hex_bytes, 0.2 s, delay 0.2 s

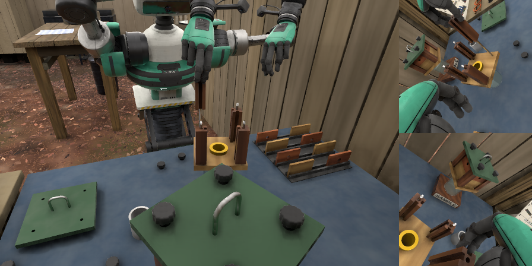R 3 193 611, -15 99 1, 0 1 -100, 23, tips 15 27 124, 24 65 125, 7 66 125, -10 43 56, -22 42 51. L 233 217 756, 10 99 -10, 64 1 77, 44, tips 15 -17 124, 24 -76 125, 6 -76 125, -10 -40 66, -21 -39 59. Base. Camera 513, 0 51 86, 100 0 0

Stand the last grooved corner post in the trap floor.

82F8039278017FF811E8C81180C7FF8008008008008008008008008008008008008008008008008008008A6800800800800800800800800800800800800800800800800800800
